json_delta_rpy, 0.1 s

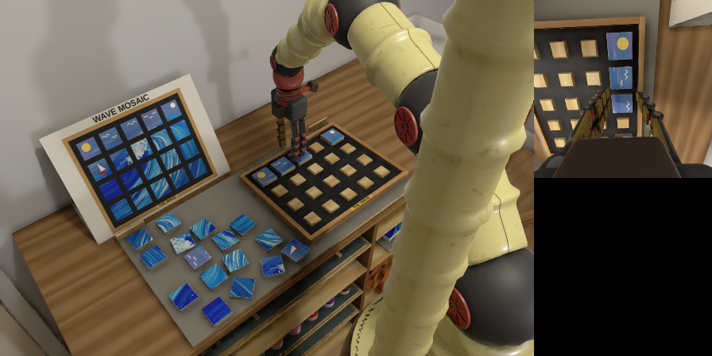R 758 -9 89, 0 -1 -100, 95 33 0, 54. Base. Camera -159 341 940, 68 -20 -70, -33 -94 -5

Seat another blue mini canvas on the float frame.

{"arm": {"position": {"x": -6.9, "y": 27.2, "z": 2.3}, "grip": 0.44}}
